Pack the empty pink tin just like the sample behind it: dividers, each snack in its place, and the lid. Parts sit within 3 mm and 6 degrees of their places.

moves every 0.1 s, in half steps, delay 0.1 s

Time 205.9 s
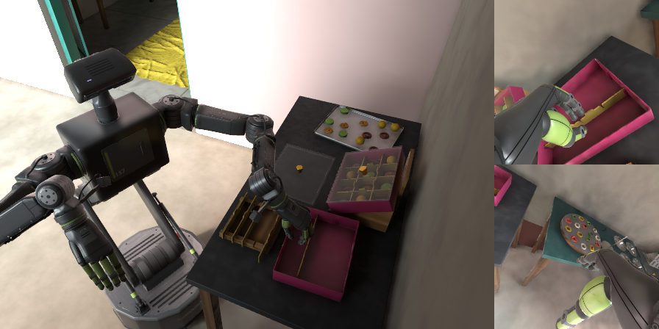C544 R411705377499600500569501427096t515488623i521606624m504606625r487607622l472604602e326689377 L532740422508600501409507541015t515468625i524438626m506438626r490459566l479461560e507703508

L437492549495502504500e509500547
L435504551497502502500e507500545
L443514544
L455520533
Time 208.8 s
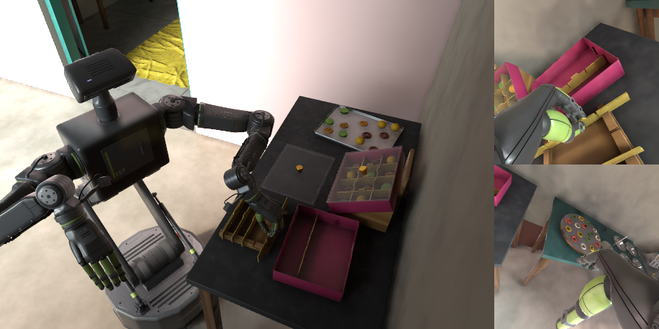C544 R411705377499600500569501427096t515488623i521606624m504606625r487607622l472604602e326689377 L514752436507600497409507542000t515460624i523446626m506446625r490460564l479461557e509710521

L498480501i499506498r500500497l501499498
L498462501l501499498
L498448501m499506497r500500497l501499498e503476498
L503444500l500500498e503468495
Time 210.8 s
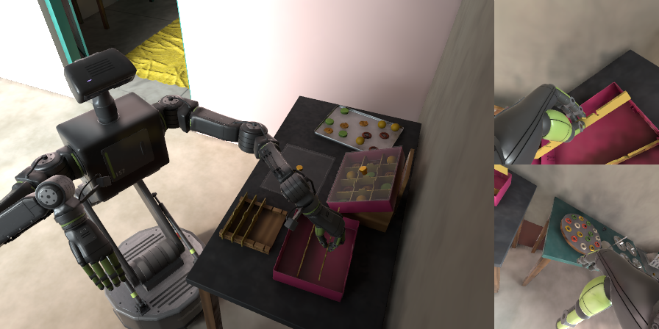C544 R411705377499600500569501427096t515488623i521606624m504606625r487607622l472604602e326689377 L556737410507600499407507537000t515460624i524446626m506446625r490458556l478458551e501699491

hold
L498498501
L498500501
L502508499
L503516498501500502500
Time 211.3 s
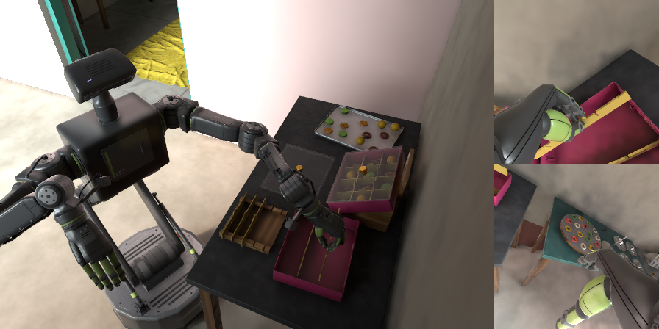C544 R411705377499600500569501427096t515488623i521606624m504606625r487607622l472604602e326689377 L556737410507600499407507537000t515460624i524446626m506446625r490458556l478458551e501699491

L503518500502500503500
L502514503
L501512504
L501512504
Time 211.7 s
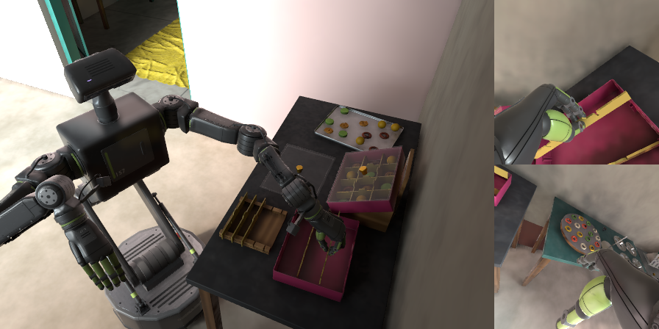C544 R411705377499600500569501427096t515488623i521606624m504606625r487607622l472604602e326689377 L557741410506600500407505537000t515460624i524446626m506446625r490458556l478458551e500701489

L501512504
L500510503502500499500
L498506501
hold
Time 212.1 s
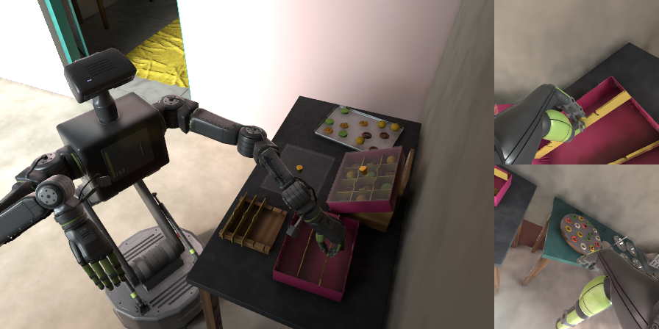C544 R411705377499600500569501427096t515488623i521606624m504606625r487607622l472604602e326689377 L557744410506600501407506537000t515460624i524446626m506446625r490458556l478458551e500702489

hold
L500492503
L498482504
L498472501
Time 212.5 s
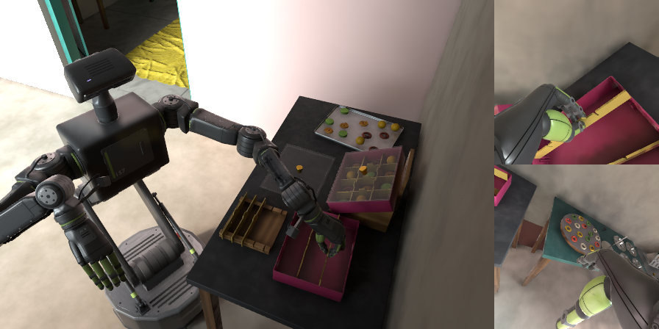C544 R411705377499600500569501427096t515488623i521606624m504606625r487607622l472604602e326689377 L557743410506600501407505537000t515460624i524446626m506446625r490458556l478458551e500701489

L498468501
L497470502
L498478504
hold
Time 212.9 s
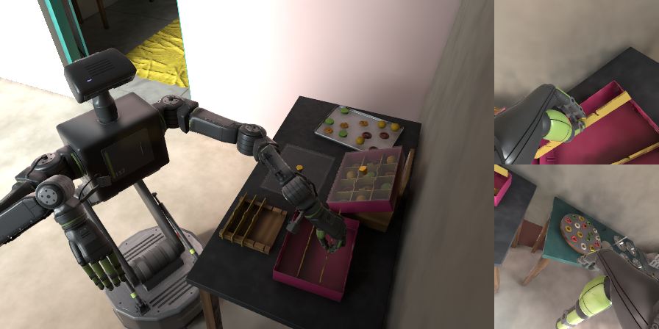C544 R411705377499600500569501427096t515488623i521606624m504606625r487607622l472604602e326689377 L556737410506600501407505537000t515460624i524446626m506446625r490458556l478458551e500698489

L500494503t502489496m500505498r499499499
hold
hold
L498506501500498500500
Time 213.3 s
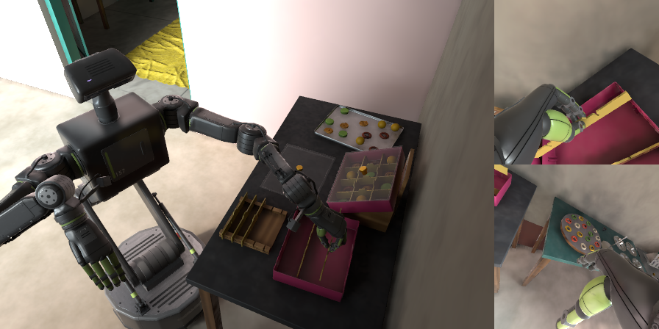C544 R411705377499600500569501427096t515488623i521606624m504606625r487607622l472604602e326689377 L557736410506600501407505537000t515460624i524446626m507446626r490457556l478458551e500698489

L498516501
L500518503
L501514504
L501512504
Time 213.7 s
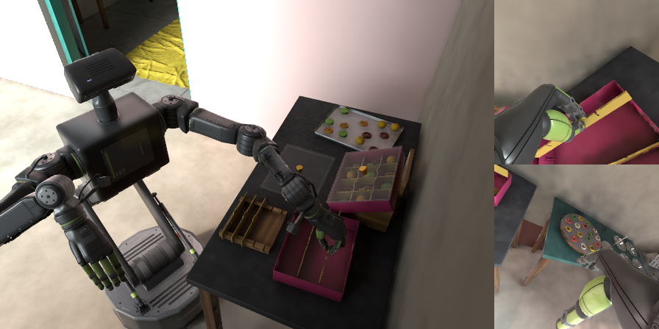C544 R411705377499600500569501427096t515488623i521606624m504606625r487607622l472604602e326689377 L557740410506600501407505537000t515460624i524446626m507446626r490457556l478458551e500700489

L499510506m499506497
L499508506
L500508503
L500510503503498500500e495496491
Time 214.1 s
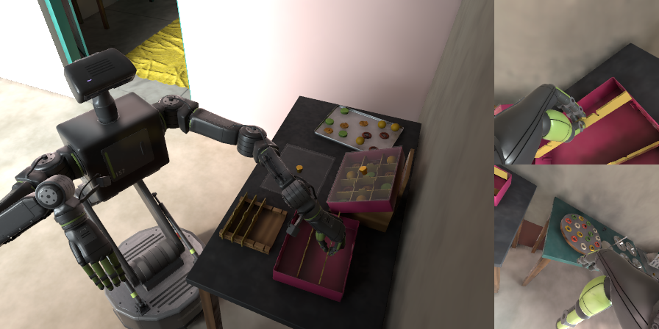C544 R411705377499600500569501427096t515488623i521606624m504606625r487607622l472604602e326689377 L557742410506600501407505537000t515460624i524446626m506446626r490457556l478458551e500702489

L498510501
hold
hold
hold
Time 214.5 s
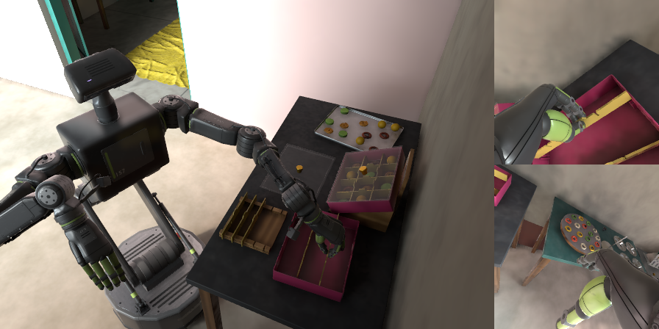C544 R411705377499600500569501427096t515488623i521606624m504606625r487607622l472604602e326689377 L557744410506600503407505536000t515460624i524446626m506446626r490457556l478458551e500701488

hold
L500502503500502497500
L498506504501502494500
L498510504
L498510501500500497500
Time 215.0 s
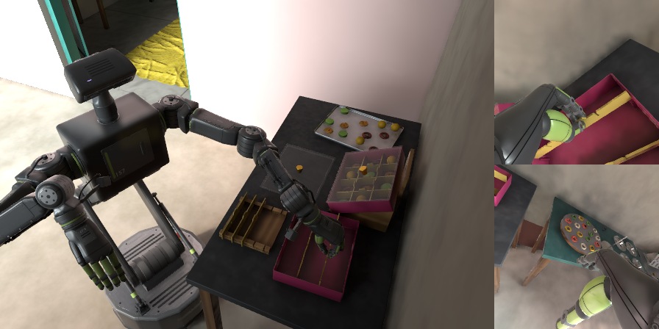C544 R411705377499600500569501427096t515488623i521606624m504606625r487607622l472604602e326689377 L557745410508600503407507537000t515460624i524446626m506446626r490457556l478458551e500702489

L498510501502500499500
L498510501502500499500
L498506501502500499500
hold
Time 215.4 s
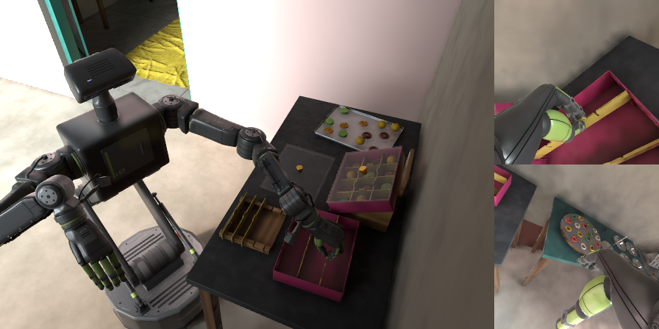C544 R411705377499600500569501427096t515488623i521606624m504606625r487607622l472604602e326689377 L557748410510599504407507537000t515460624i524446626m506446626r490457556l478458551e500703489

hold
hold
L500504503499500498500
L498510504
L498516504499500498500
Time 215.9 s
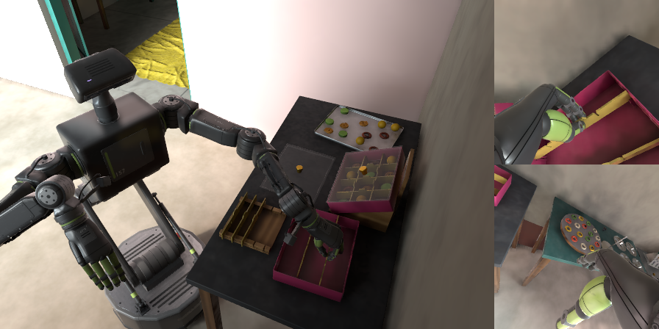C544 R411705377499600500569501427096t515488623i521606624m504606625r487607622l472604602e326689377 L556749410510599504407508537000t515460624i524446626m506446626r490457556l478458551e500704489

L500518503
L500518503
L500512503
L498506501
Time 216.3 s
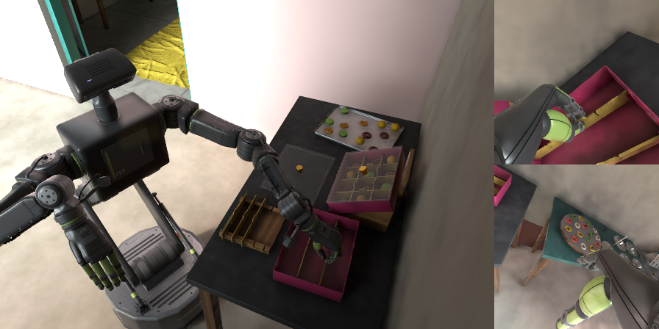C544 R411705377499600500569501427096t515488623i521606624m504606625r487607622l472604602e326689377 L557753410511599504407509537000t515460624i524446626m506446626r490457556l478458551e500706489

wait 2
Lt502492498i499504499m499505498
Lt501497499i500501499m500502499
Lt500501500i500499500m500499500
L500498503t500503500i500497500m500497500
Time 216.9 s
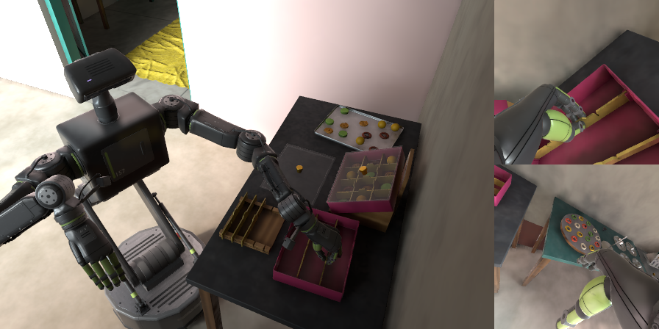C544 R411705377499600500569501427096t515488623i521606624m504606625r487607622l472604602e326689377 L556754410511599504407509537000t515461624i524445626m506445626r490457556l478458551e500706489

Lt500505500i500495500m500495500
Lt500507500i500493500m500493500r500502504l501502503
Lt500505500i500495500m500495500r500501504l500501503
Lr500502507l500501504
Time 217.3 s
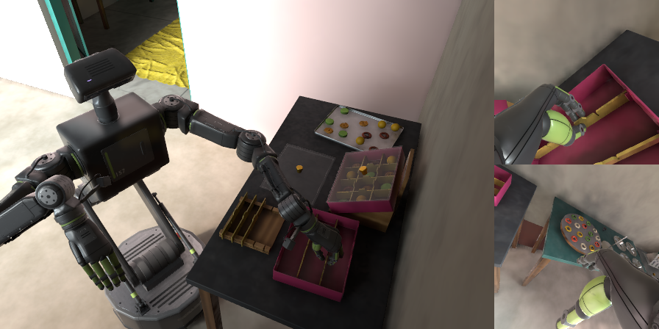C544 R411705377499600500569501427096t515488623i521606624m504606625r487607622l472604602e326689377 L557754410511599504407509537014t515467624i524439626m506439626r490459559l478459553e500706489

Lr500500504l500501502
Lr500500504l501502504
L500494503r500500502l501501504
L500480503r500500502l501501503
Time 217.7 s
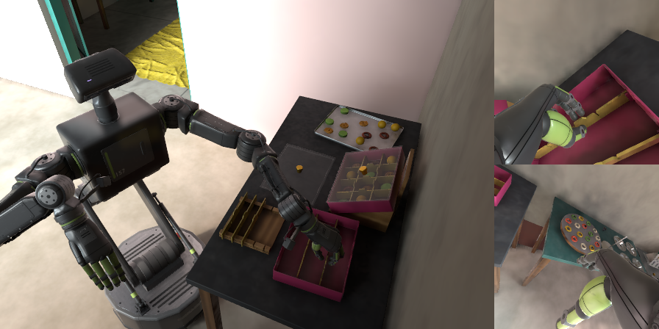C544 R411705377499600500569501427096t515488623i521606624m504606625r487607622l472604602e326689377 L557754410511599504407509537015t515468624i524438626m506438626r490459564l478461558e500706489

L497464502r500500502
L491446507l500500501
L481434515r500501501
L461434531500502500500m500501500e523470543
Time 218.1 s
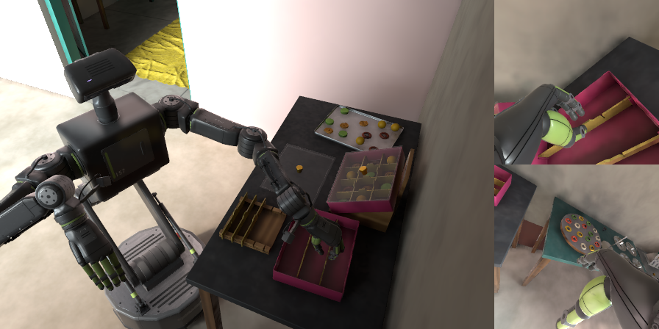C544 R411705377499600500569501427096t515488623i521606624m504606625r487607622l472604602e326689377 L555745411511599503407509537015t515468624i524438626m506438626r490459566l478461559e501703490

L439444545500504500500
L426458555501504502500
L419468558500504503500
L417476560500504503500
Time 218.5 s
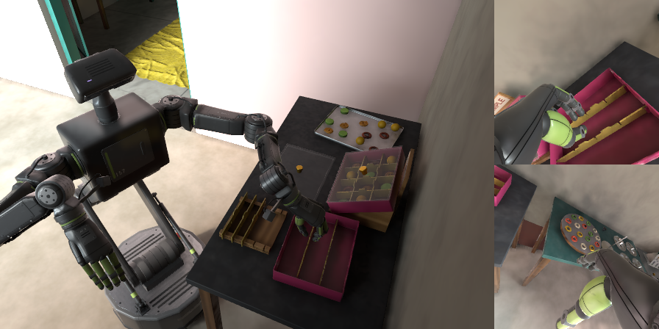C544 R411705377499600500569501427096t515488623i521606624m504606625r487607622l472604602e326689377 L539733422511599502409510540014t515468624i524438626m506439626r490460566l478461560e507699507

L417482560501504502500
L416484558501504502500e510492548
L419486556500504503500
L430488550498504504500
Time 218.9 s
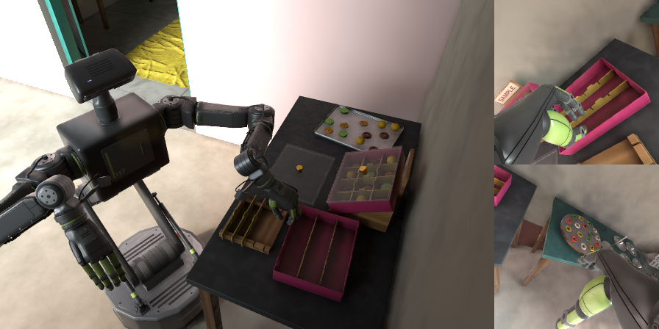C544 R411705377499600500569501427096t515488623i521606624m504606625r487607622l472604602e326689377 L521729434511599501410510542014t515468624i524438626m506439626r490460566l478461560e509698518

L440492544498502507500
L440494544498502507500
L433496547497502505500
L424506552498500504500
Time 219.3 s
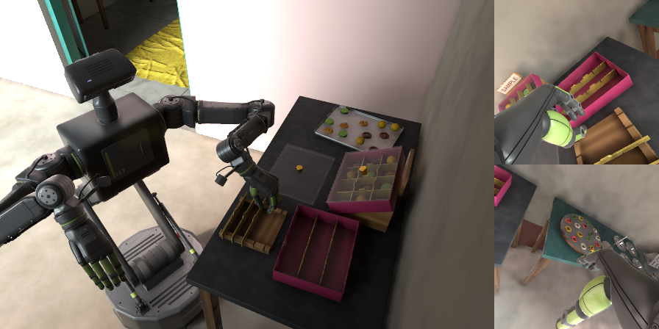C544 R411705377499600500569501427096t515488623i521606624m504606625r487607622l472604602e326689377 L509728442509600499410508544014t515468624i524438626m506439626r490460566l478461560e510698523

L419518556e502498519
L421532554500498503500e501486514
L427544549e502484509
L444556539500498503500e498498501
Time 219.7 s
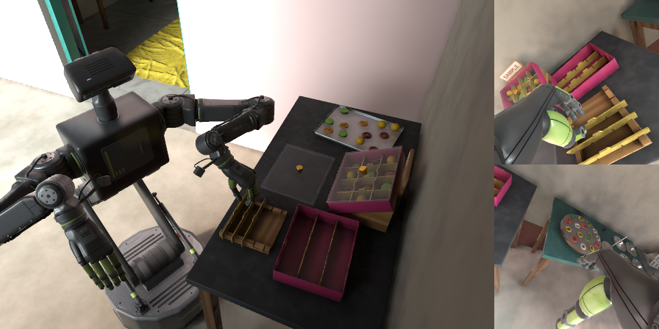C544 R411705377499600500569501427096t515488623i521606624m504606625r487607622l472604602e326689377 L492733454507600497410508543014t515468624i524438626m506439626r490460566l478461560e510698527

L464554526500498503500
L481544512
L494530505
L497516502
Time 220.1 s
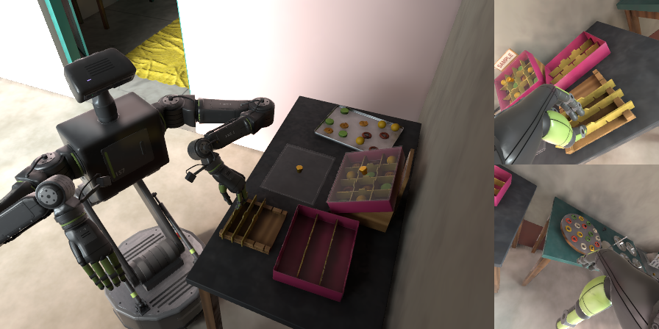C544 R411705377499600500569501427096t515488623i521606624m504606625r487607622l472604602e326689377 L485744458506600497409507542014t515468624i524438626m506439626r490460566l478461560e510701527

hold
hold
hold
L501506502
L501516502
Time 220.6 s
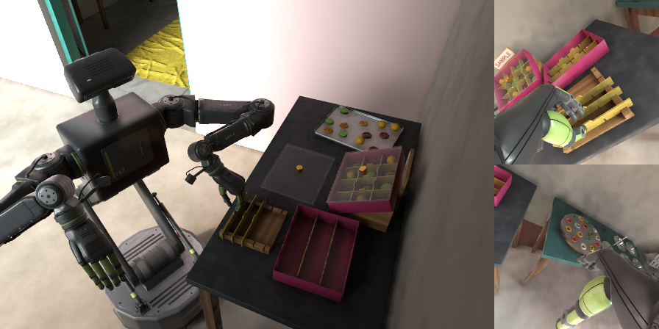C544 R411705377499600500569501427096t515488623i521606624m504606625r487607622l472604602e326689377 L485745458506600497409507542014t515468624i524438626m506439626r490460566l478461560e510701527

L500522503
L498522501
L498520501
L498514501
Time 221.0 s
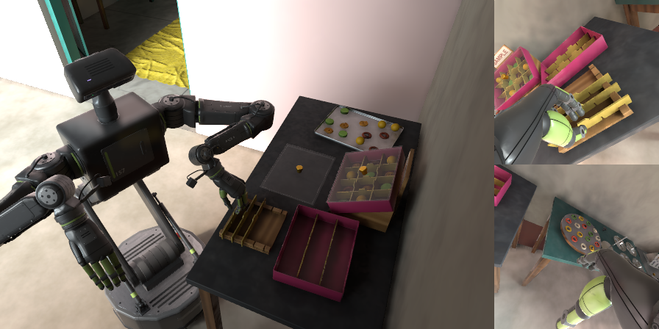C544 R411705377499600500569501427096t515488623i521606624m504606625r487607622l472604602e326689377 L485750458506600497409507542014t515468624i524438626m506439626r490460566l478461560e510704527

L500506503
hold
hold
Lt500495500i500506500m500506500
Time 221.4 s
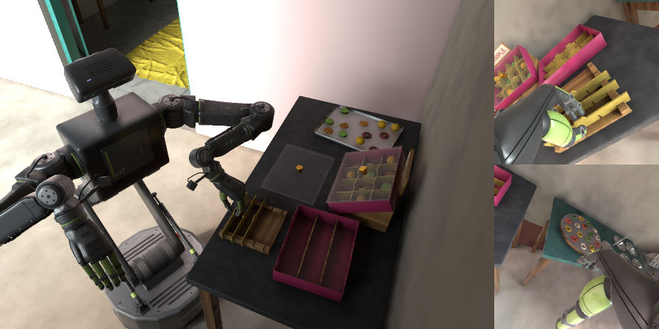C544 R411705377499600500569501427096t515488623i521606624m504606625r487607622l472604602e326689377 L485752458506600497409507542014t515468624i524438626m506439626r490460566l478461560e509705528

hold
Li500507499m500506499
Lt500496500i500507499m500506499
Lt500496500
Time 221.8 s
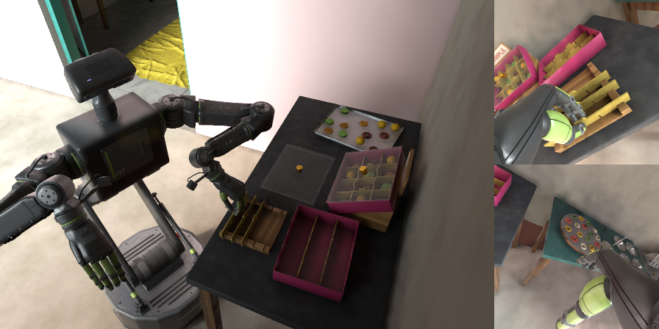C544 R411705377499600500569501427096t515488623i521606624m504606625r487607622l472604602e326689377 L485752458506600497409507542002t515463624i524446625m506446626r490460566l478461560e509705528

Lt500496500i499500500m500500499
Lt500497499i499501499m500501499
Lt500493497i498504498m500504498r500500498l501500498
Lt501490496i498507498m499507498r500500497
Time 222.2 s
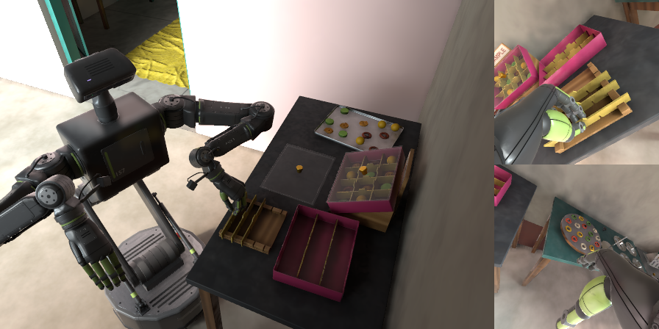C544 R411705377499600500569501427096t515488623i521606624m504606625r487607622l472604602e326689377 L485752458506600497409507542000t515461624i524446625m507446625r490460566l478461559e509705528

Lt501489496m499506497l501499497
Lr500500497
Li499505498r500500497l501499497
Lm500505498r500500497
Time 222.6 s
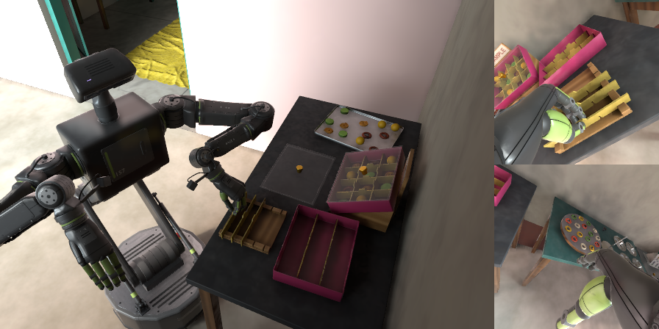C544 R411705377499600500569501427096t515488623i521606624m504606625r487607622l472604602e326689377 L485752458506600497409507542000t515461624i523448625m506447625r490460562l479460556e509705528

Lr500500497l500500498
Lr500499497l500500498
L498496501
L498486501r500499498l500499498
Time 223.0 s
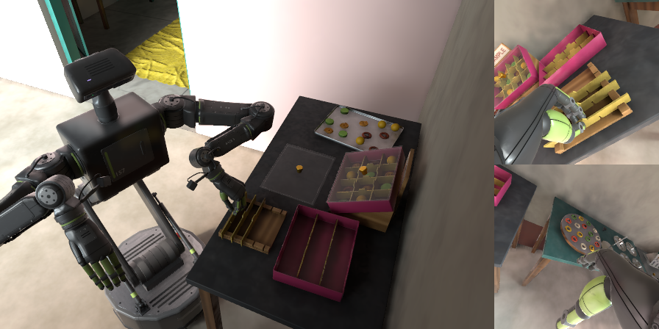C544 R411705377499600500569501427096t515488623i521606624m504606625r487607622l472604602e326689377 L485751458506600497409507542000t515461624i523447625m506447625r490459558l479460553e509705528

L498472501
L500456503
L500442503r500499499l500499499e501460494
L500436503e500446497
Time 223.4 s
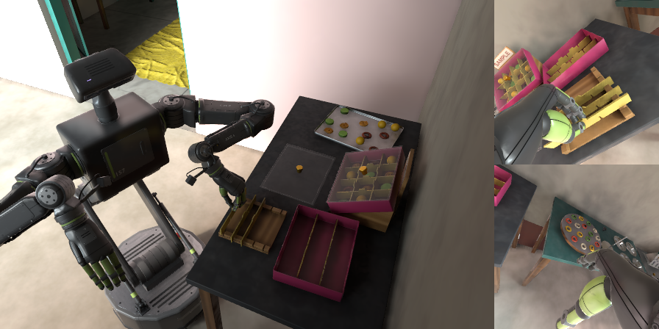C544 R411705377499600500569501427096t515488623i521606624m504606625r487607622l472604602e326689377 L485745458506600497409507542000t515461624i523447625m506447625r490459557l478459552e510702527

L498436501e498436501
L500446500r499499499e497440502
L500462503e496466501
L500476503e497484500
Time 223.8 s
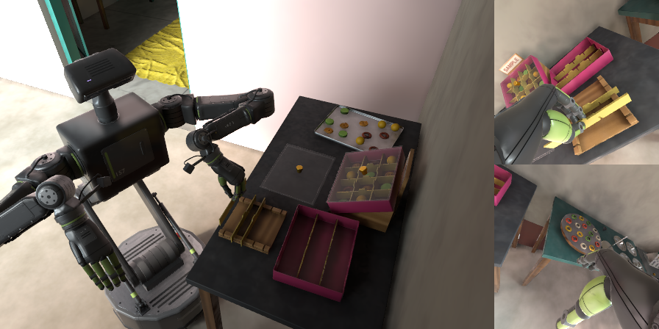C544 R411705377499600500569501427096t515488623i521606624m504606625r487607622l472604602e326689377 L485731458506600497409507542000t515461624i523447625m506447625r490458556l478458551e509688528

Le497492500
hold
hold
B501501500
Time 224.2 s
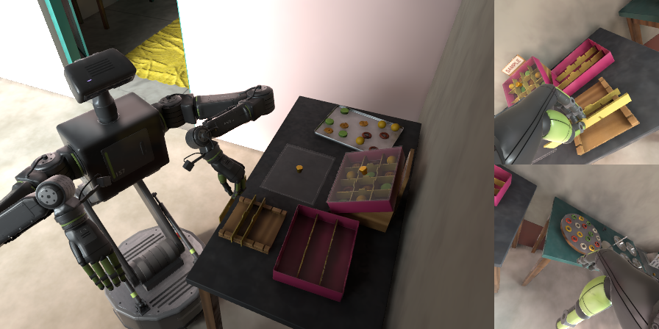C544 R411705377499600500569501427096t515488623i521606624m504606625r487607622l472604602e326689377 L485731458506600497409507542000t515461624i523447625m506447625r489458556l478458551e509687528

B508504500
B519510500
B525514500
B522513500
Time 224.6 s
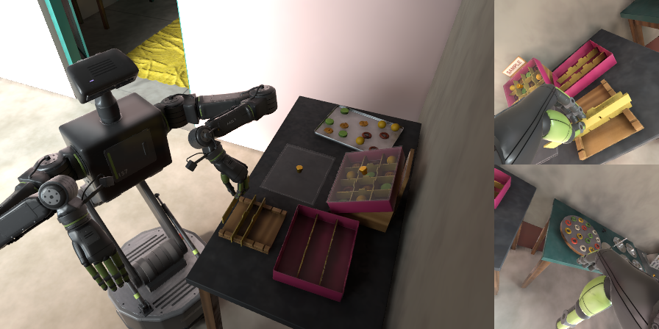C544 R415704375500600500569500427096t515488623i521606624m504606625r487607622l472604602e331689376 L489730457507600497410508542000t515461624i523447625m506447625r489458556l478458551e513687526

B511507500
hold
hold
hold
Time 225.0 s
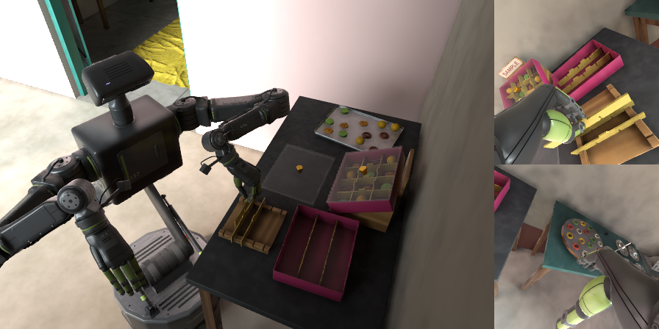C544 R421704374499600500569501427096t515488623i521606624m504606625r487607622l472604602e337689374 L495730455506600497409507542000t515461624i523447625m506447625r489458556l478458551e520687524

hold
hold
hold
hold
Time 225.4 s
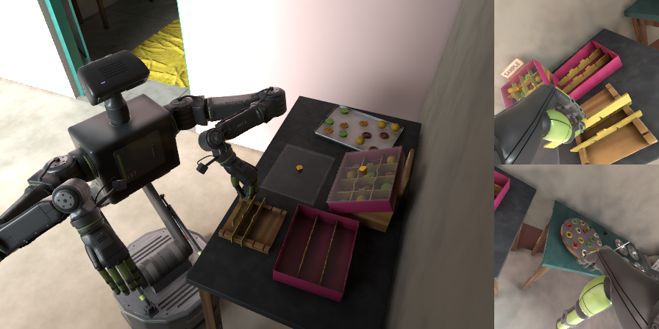C544 R422705373499600501569501427096t515488623i521606624m504606625r487607622l472604602e337689374 L496731455506600497409507542000t515461624i523447625m506447625r489458556l478458551e520687524

hold
hold
L515490496500512500500
L534480491498526501500
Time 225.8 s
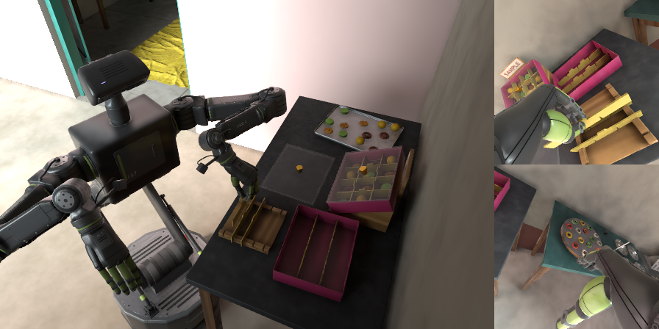C544 R421705374499600500569501427096t515488623i521606624m504606625r487607622l472604602e337689374 L496731455506600497410507543000t515461624i523447625m506447625r489458556l478458551e520687524

L545472490498532501500
L550470489498536501500
L553470487498536501500
L556472487497536500500
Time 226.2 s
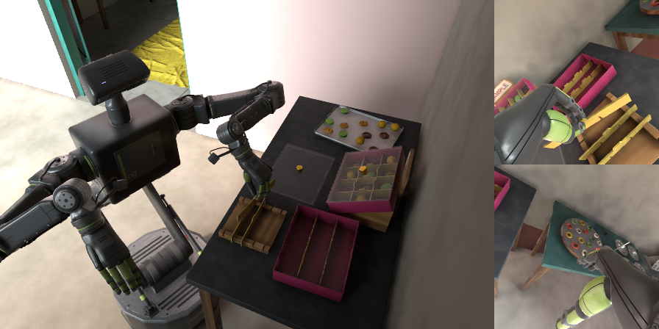C544 R421705374499600500569501427096t515488623i521606624m504606625r487607622l472604602e337689374 L508724451503600495426506567000t515461624i523447625m506447625r489458556l478458551e518689540

L557474486497536500500
L559476484497538500500
L560480483497538500500
L563484484498536501500
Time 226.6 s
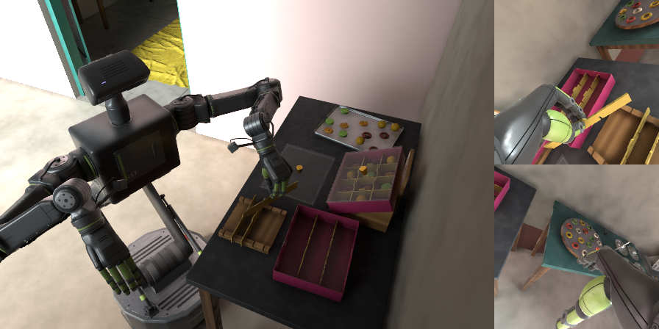C544 R421705374499600500569501427096t515488623i521606624m504606625r487607622l472604602e337689374 L521720447501600493448506585000t515461624i523447625m506447625r489458556l478458551e517691545

L563486484500536500500t500489496i500504498
L564490481499536498500e503496485
L562496482499536498500e506500475
R498498501 L560500483499536498500e509508465
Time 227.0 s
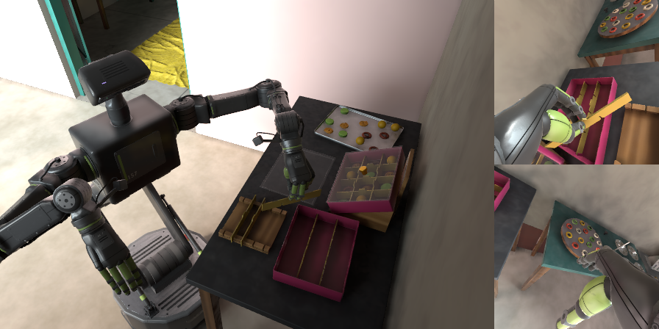C544 R421705374499600500569501427096t515488623i521606624m504606625r487607622l472604602e337689374 L535718443498600493473506596000t515461624i524447625m506447625r489458556l478458551e518691541

L559506484500536500500e508506458
L556512484500536500500
L550518486499538498500
L546522487499538498500
